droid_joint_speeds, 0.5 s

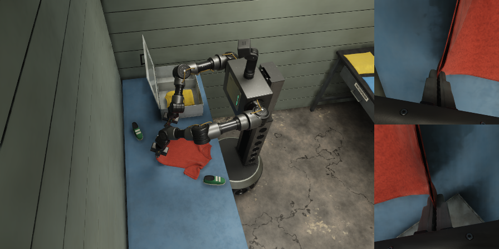R joints 100 -8 -131 79 -68 9 112, 563 -100 93, 13 -32 -94, 88 -41 25, 3. L joints 94 11 -125 60 -47 14 28, 702 158 93, 22 -12 -97, -85 46 -25, 2. Torso joints 725. Base. Camera 761 1177 1772, -15 -58 -80, -97 25 0

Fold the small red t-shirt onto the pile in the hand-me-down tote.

[-0.30, -0.05, -0.05, -0.49, -0.05, -0.20, -0.33, 0.95, -0.28, -0.23, -0.08, -0.62, 0.25, 0.12, -0.14, 1.00, 0.001, 0.000, 0.000, 0.000]
